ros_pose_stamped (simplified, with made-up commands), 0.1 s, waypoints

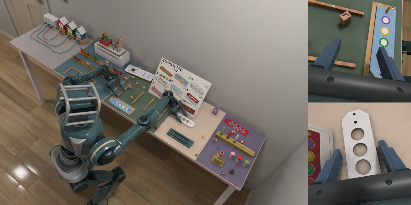R 685 -249 21, 19 -70 -69, -97 -26 0, 66. L 443 195 58, 18 -70 -69, -97 -25 0, 66. Base. Camera -270 -874 1518, 45 44 -77, 76 -64 8
right_pose: {position: {x: 0.6846, y: -0.2491, z: 0.0212}, orientation: {x: 0.728, y: -0.559, z: 0.315, w: 0.241}}
right_gripper: {position: 0.0660}
left_pose: {position: {x: 0.4426, y: 0.1945, z: 0.0577}, orientation: {x: 0.727, y: -0.562, z: 0.312, w: 0.242}}
left_gripper: {position: 0.0656}
base: {forward: 0.0000, left: 0.0000, turn_left: 0.000}

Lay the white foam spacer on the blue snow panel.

right_pose: {position: {x: 0.6849, y: -0.2498, z: 0.0201}, orientation: {x: 0.727, y: -0.559, z: 0.319, w: 0.240}}
left_pose: {position: {x: 0.4426, y: 0.1946, z: 0.0587}, orientation: {x: 0.726, y: -0.563, z: 0.314, w: 0.238}}
base: {forward: 0.0003, left: 0.0006, turn_left: 0.000}
